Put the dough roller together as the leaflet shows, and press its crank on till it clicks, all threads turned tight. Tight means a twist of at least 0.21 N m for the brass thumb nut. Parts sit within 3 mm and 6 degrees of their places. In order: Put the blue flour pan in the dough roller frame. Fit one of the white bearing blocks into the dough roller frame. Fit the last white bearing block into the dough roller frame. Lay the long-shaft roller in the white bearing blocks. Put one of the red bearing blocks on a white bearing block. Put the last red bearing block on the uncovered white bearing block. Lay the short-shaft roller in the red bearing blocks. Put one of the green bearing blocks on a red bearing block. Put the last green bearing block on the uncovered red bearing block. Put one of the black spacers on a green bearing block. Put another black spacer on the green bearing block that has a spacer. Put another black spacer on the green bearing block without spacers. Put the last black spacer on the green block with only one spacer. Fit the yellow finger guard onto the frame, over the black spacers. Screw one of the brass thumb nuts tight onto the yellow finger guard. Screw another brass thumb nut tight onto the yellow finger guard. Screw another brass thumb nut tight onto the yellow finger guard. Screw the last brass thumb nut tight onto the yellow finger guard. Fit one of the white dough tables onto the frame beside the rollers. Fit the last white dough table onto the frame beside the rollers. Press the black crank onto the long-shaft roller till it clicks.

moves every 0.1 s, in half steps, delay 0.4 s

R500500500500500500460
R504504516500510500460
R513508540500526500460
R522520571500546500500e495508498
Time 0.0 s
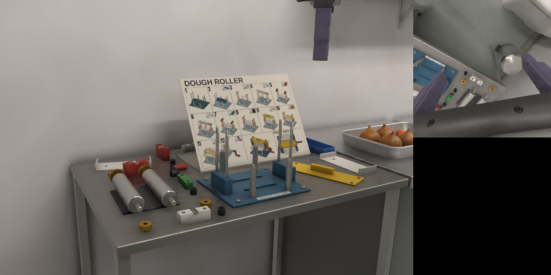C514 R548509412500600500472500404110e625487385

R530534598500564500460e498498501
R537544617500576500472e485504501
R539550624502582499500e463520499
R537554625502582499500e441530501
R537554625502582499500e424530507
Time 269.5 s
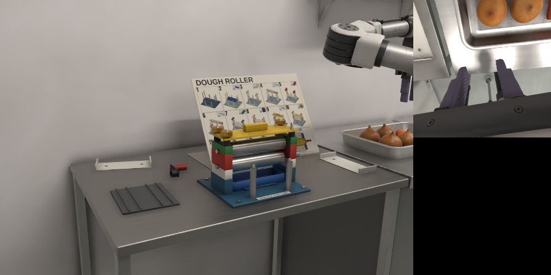C514 R661551564499600499583501556041e588505513

R452494533508502505500
R425502551513504506500e484510469
R407512566518506508500e482516464
R394518575521506509500e482522464
R390520577521506511500e484524468
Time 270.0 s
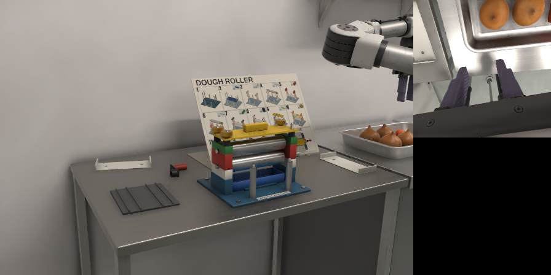C514 R657550566498600501583501556041e588505512

R390524577519506512500e486526473
R390526579519506512500e491522482
R390528579519506512500e493522486
R395528575519506512500
R408528564519506512500
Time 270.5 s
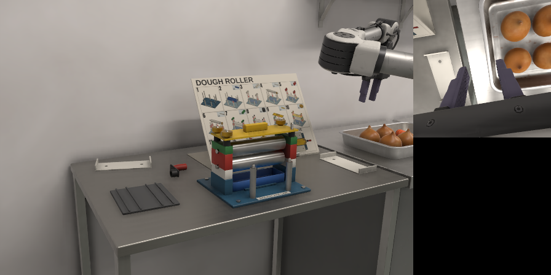C514 R632554584491598517586499552041e584510504

R422526554517506511500
R444522540511504507500
R465518528508502504500
R484510514
R495504504
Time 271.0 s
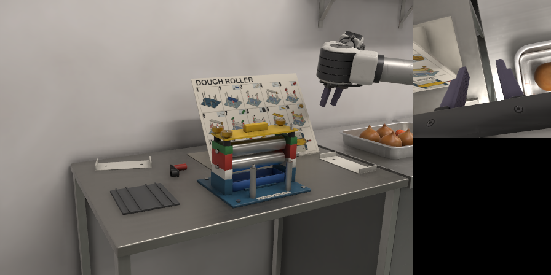C514 R606561602483593533588500547041e582517501

hold
hold
R487500494501500502500
R475498490e496494482
R471498485e494494479
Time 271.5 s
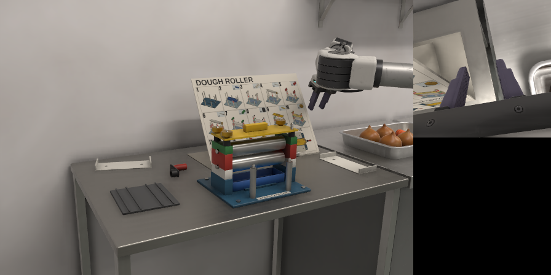C514 R599564607481591537589500545041e582520500

R474498486
R476500487
R477500489
R476500487
R476500487
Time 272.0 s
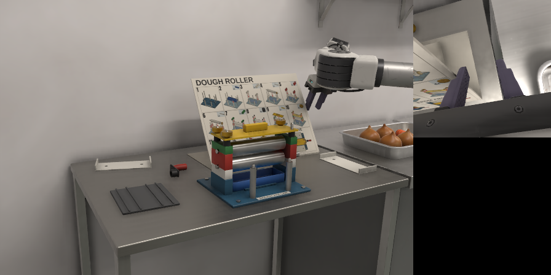C514 R594564605480591537589501545040e581520497

R476500487
R476500487
R474500488
R476500487
R477500489
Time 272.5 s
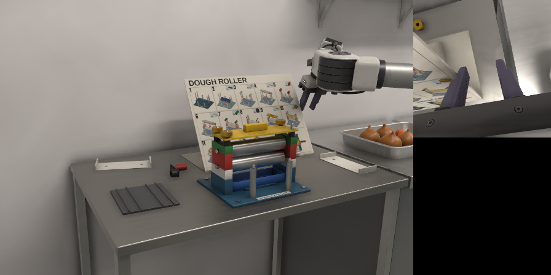C514 R588564602481591538589500545040e580521493

R479500491
R497500499
R513500506
R516500509
hold
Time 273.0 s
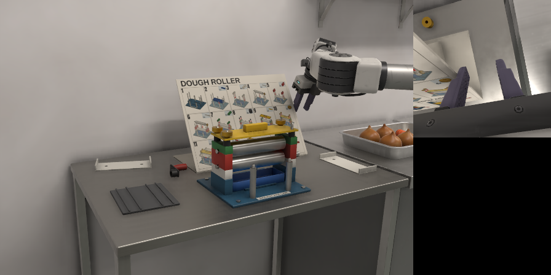C514 R582564599481591538589500545040e579521489

hold
hold
hold
R504502511500486504500
R506504523497472510500e510474543
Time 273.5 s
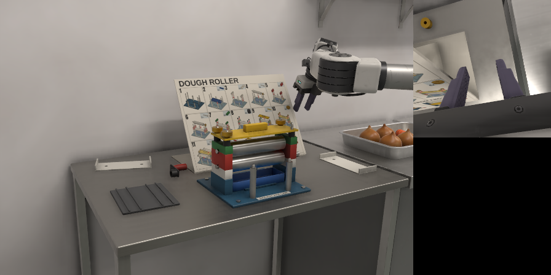C514 R584564599480591537589501545041e579521490

R504510535497458514500
R495514538496448518500
R484518538500442523500
R473520536505442526500
R463522533509444529500
R453526530511446530500
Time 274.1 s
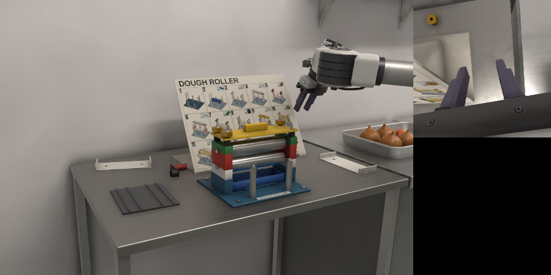C514 R584565603469590531579506560041e581518498

R441528526514448533500
R430532524518452536500
R416536520520456537500e535532555
R404540518522460537500
R398540512520470531500
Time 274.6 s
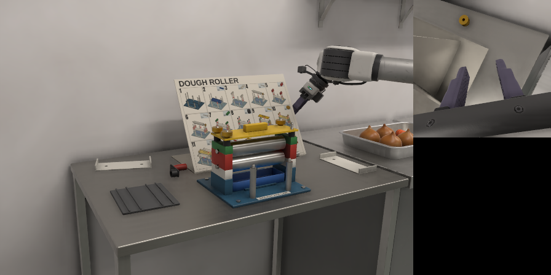C514 R576571613438578511537516592041e590518520

R400540505515480522500
R408534498509490512500
R423528492
R439520491
R455516489
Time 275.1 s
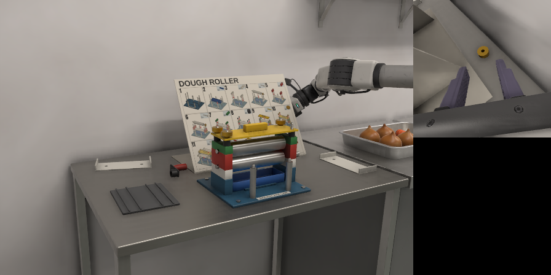C514 R554580618416554494496504600041e599528534

R474508493
hold
hold
hold
R503524501
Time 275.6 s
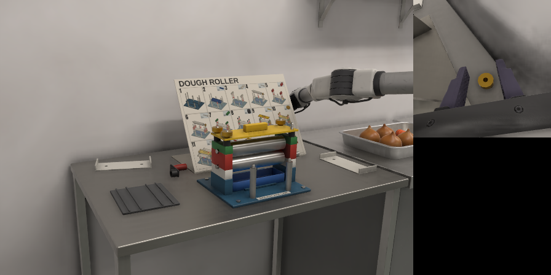C514 R536586616414550492491500600041e601534535

R503544501
R503552501e512524510
R500540500e510514505
R502522499
hold
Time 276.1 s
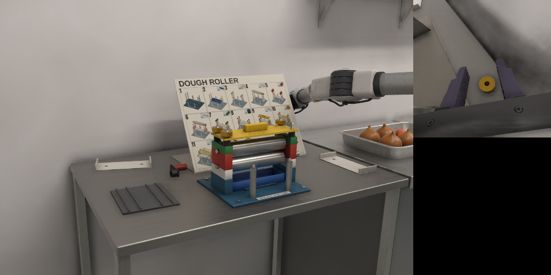C514 R535588616414550492491500600041e601535535

R500502500
hold
hold
hold
hold
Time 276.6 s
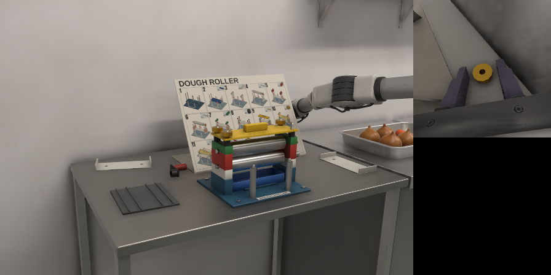C514 R535596616414550492491500600041e603539536

hold
R497498499
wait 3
R500502500500500500460
hold
hold
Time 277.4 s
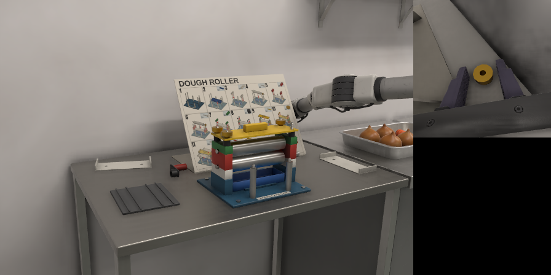C514 R535596616414550492491500600041e603539536

hold
hold
hold
hold
hold
R503486501
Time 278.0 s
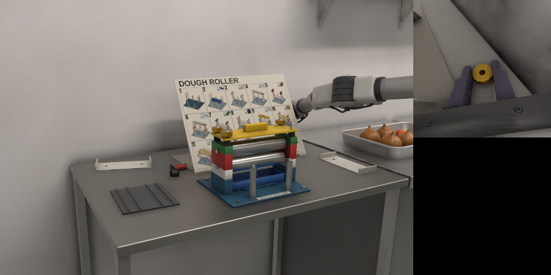C514 R535597616414550492491500600027e603539536

R507466502
R518448502
R534444507
R560444508501500497500
R589442505505500496500
R607440497511498490500e482454481
R618436484518496480500e476452470
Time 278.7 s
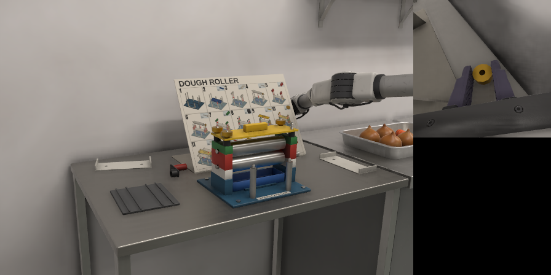C514 R536591616414550493491500600027e601536535

R616434468531488474500
R611436453547478466500
R594436442558468461500e454494427
R572440431564458459500e456472416
R554446427566448459500e460446408
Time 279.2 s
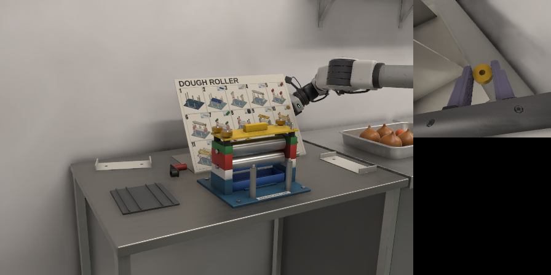C514 R560575616418557496491493599027e596525530

R543454426565442457500e463464405
R538456429564436455500e468478403
R533466428562432454500e474508407
R528466430557428453500e479518408
R524468432554424450500e483520408
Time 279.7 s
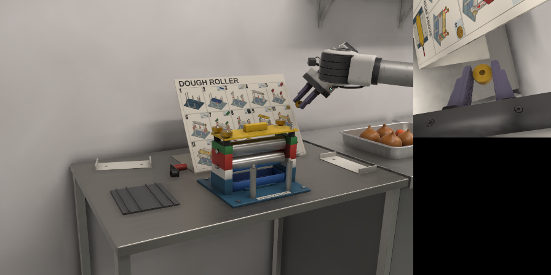C514 R582559601439578511455454576027e585518511

R517470430552422449500e488536411
R509472426552420449500e491554405
R499476422549418448500
R488474421546418447500
R481476420543420444500
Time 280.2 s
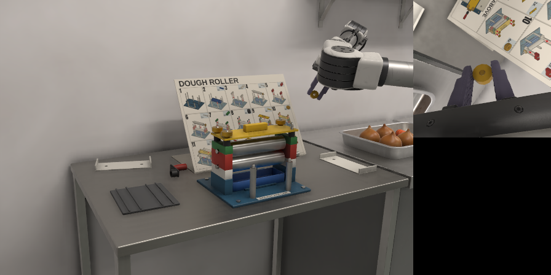C514 R591549582461588527409458505027e579518486

R474478418542420442500e526578407
R470480417542422440500e535576410
R465480417539424439500e542576416
R462482420536426436500e545576430
R460486421535428432500e550574439
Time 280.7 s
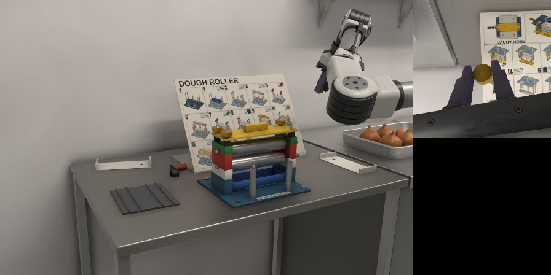C514 R590542562477587543426514434027e580535462

R459490423533430428500e552570449
R455494425532434424500e552566457
R452498428529438423500e551560464
R448504428529442421500e551556471
R446510428529446421500e549552478
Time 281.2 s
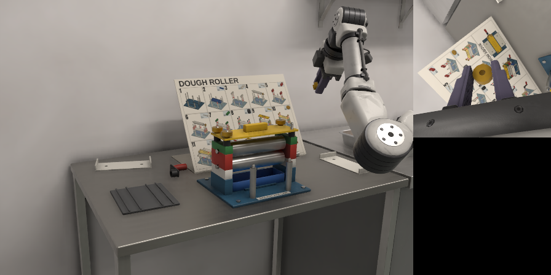C514 R581537541489578561504562422027e591555441

R443516432526450420500
R447526443522456426500
R456542456515464437500
R468550471509474454500
R481546484504484471500
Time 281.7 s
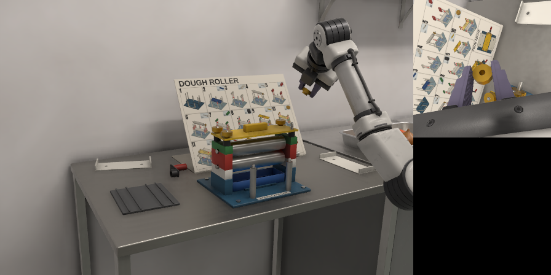C514 R568537521500562578581546463027e604571432

R492532495501492485500
R497516499
hold
hold
hold
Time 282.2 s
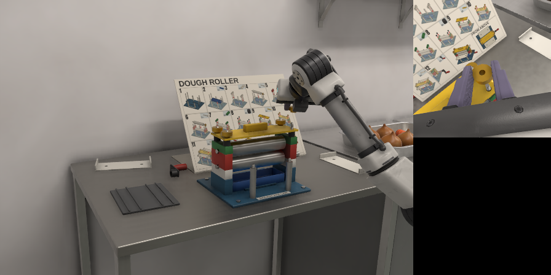C514 R558547511504550587600502494027e613582432

R500510500
R500522500
R500526500
R500522500498500501500
R500518500
R500516500
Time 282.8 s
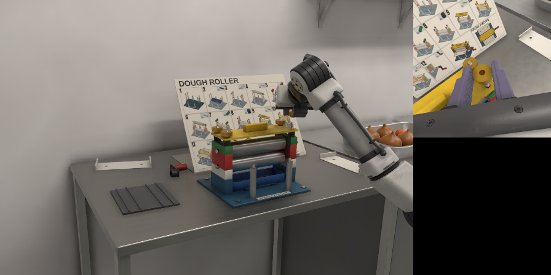C514 R558550511504550586600500495027e614583433

R500510500
hold
hold
hold
R500498500500500500511
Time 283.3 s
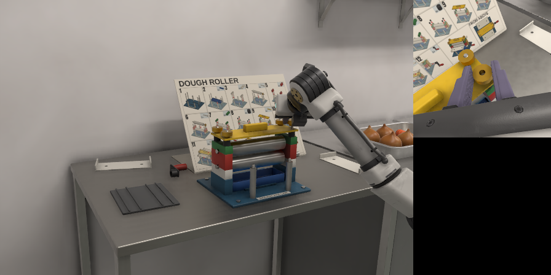C514 R558555511504551586600500495027e617586434

hold
hold
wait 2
R500502500
hold
R500502500489500500500e491482486
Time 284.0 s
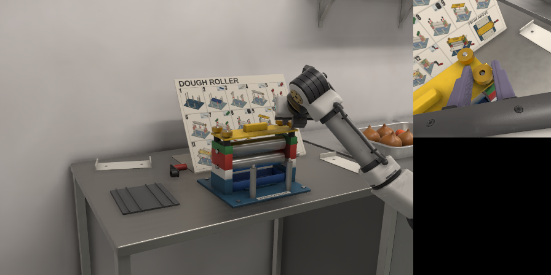C514 R558556511504551586600500495035e617586434

R499502498475500501500
R499502498462498501500
R499504498453498500500e454424468
R501502497449498502500e451396454
R500502496449498502500e453374449
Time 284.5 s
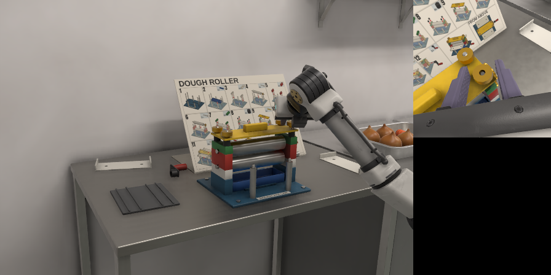C514 R558556511504553585600500495038e616585433

R500502496449498502500e456366461
R499502496449498502500e458362477
R499502496449498502500e459358494
R499502496451498501500e466358506
R501502497456498501500e471372519
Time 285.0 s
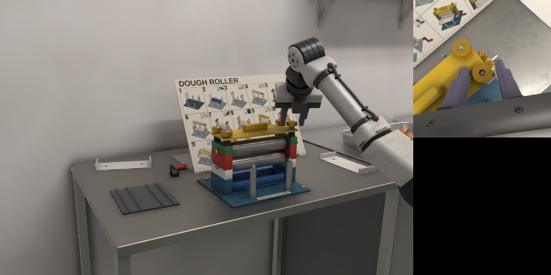C514 R558557510503582557600499497038e605563424

R501502497463498503500e478394527
R499502498471498502500e484424527
R499498498481500501500e491448521
R500498500490500502500
hold
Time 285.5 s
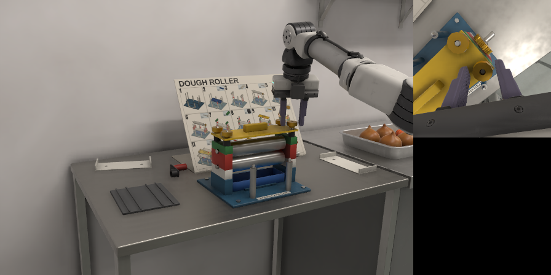C514 R558558509501599515600499499038e595527423

R500502500500500500500
hold
hold
hold
R500500500500502500462e502490499
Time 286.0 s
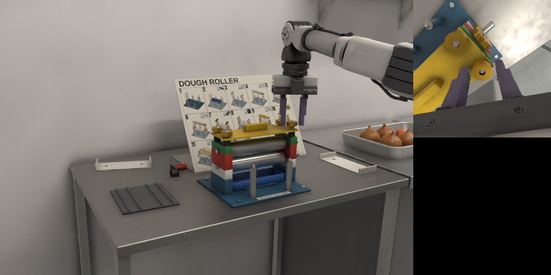C514 R558558508499600499600501500038e593514427

R500500500500506500500e504480499
R500500500500508500500e506474498
R500498500500516500500e504482499
R500500500500552500500
R500500500500594500500e498510501
R500500500500616500500
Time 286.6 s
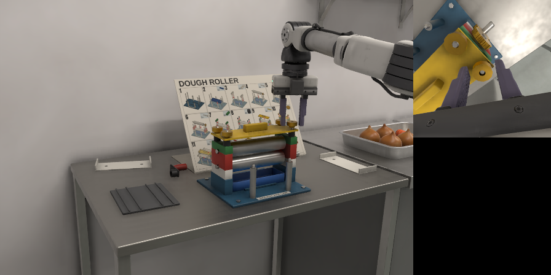C514 R558558508500600500600500498038e593513427

R500500500500622500500
R500500500500622500500e496518501
R498500501500622500500e500500500
R498500501500622500500e504480499
R498500501500622500500
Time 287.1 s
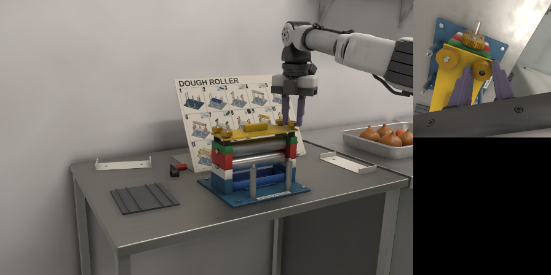C514 R558558508500600500582500443027e593513427

R498500501500622500500e498506501
R498500501500622500500
R498500501500622500500e500498500
R498500501500622500500e504482499
R498498501501622502500e502490499
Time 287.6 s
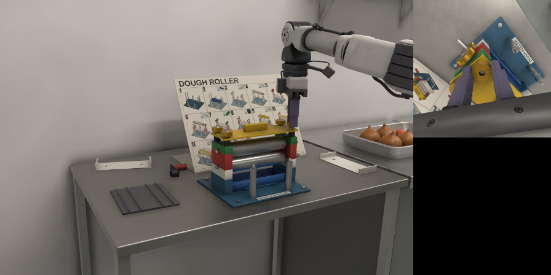C514 R558558508500600500486500401027e593514427

R498498501501622502500
R498498501500622500500e496516501
R499498503500622500500e502490499
R499498503501624502500e504480499
R500498500500624500500e502492499
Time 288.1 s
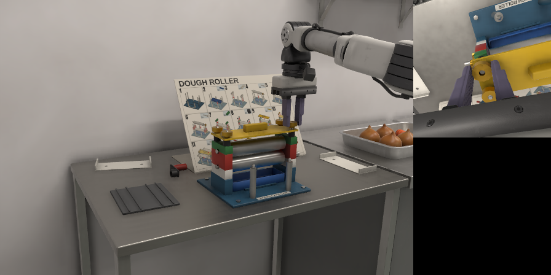C514 R558558508500600500405500467027e593514427

R500498500500622500500
R500498500500622500500e496520501
R501498502500622500500e502490499
R500498500500622500500e505480496
R500498500500622500500e502492499
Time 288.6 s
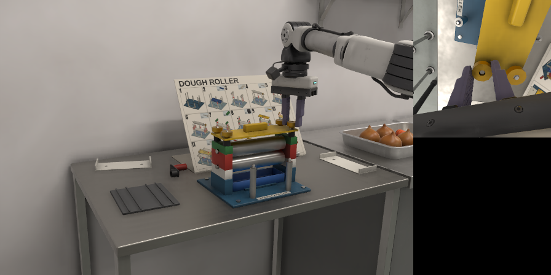C514 R558558508500600499429501570027e593514427

R500498500500622500500
R500498500500622500500e496520501
R500498500500614500500
R500498500500574500500e498508501
hold
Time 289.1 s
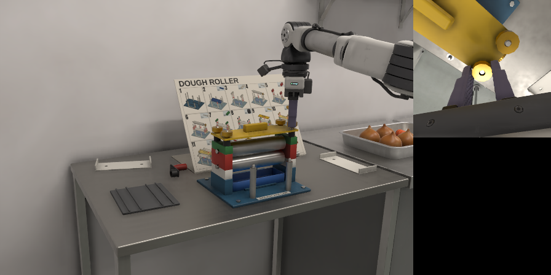C514 R558558508500600499530501595027e593514427

hold
R500498500500500500500
R500498500500500500510
R500498500500498500500
R500498500500494500500
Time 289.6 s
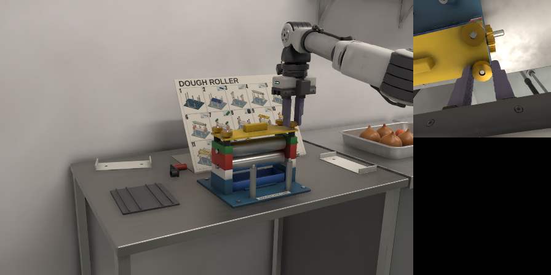C514 R558558508500600500588500548027e592517428

R500500500500492500500
R500502500500486500500
R500504500500450500500e502492499
R500502500500410500500
R500500500500388500500e505480496
R500500500500384500500
R500500500500384500500e505482496
